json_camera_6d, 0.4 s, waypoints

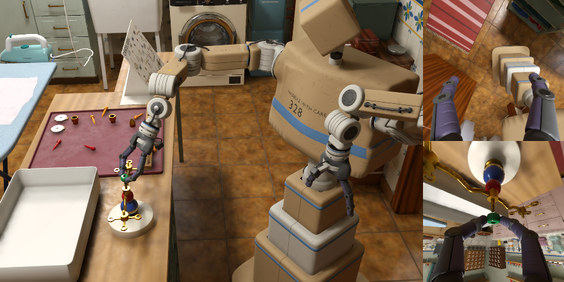R -267 108 1391, -47 88 10, 66 42 -62, 19, tips 0 -18 145, 0 17 146. L 327 155 1244, 1 81 58, -60 -46 65, 126, tips 0 75 146, 0 -74 147. Base. Camera 1894, -1 -81 -58
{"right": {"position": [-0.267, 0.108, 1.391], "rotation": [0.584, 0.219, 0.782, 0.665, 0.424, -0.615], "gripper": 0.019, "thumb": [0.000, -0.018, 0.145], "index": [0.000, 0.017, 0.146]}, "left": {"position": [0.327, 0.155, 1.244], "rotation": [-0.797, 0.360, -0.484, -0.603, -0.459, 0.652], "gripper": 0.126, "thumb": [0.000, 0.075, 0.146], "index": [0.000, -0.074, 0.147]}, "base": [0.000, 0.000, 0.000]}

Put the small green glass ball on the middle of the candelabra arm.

{"right": {"position": [-0.267, 0.108, 1.392], "rotation": [0.583, 0.221, 0.782, 0.665, 0.424, -0.615], "gripper": 0.005, "thumb": [0.000, -0.012, 0.143], "index": [0.000, 0.008, 0.143]}, "left": {"position": [0.327, 0.155, 1.244], "rotation": [-0.797, 0.360, -0.484, -0.603, -0.459, 0.652], "gripper": 0.126, "thumb": [0.000, 0.075, 0.146], "index": [0.000, -0.074, 0.147]}, "base": [0.000, 0.000, 0.000]}
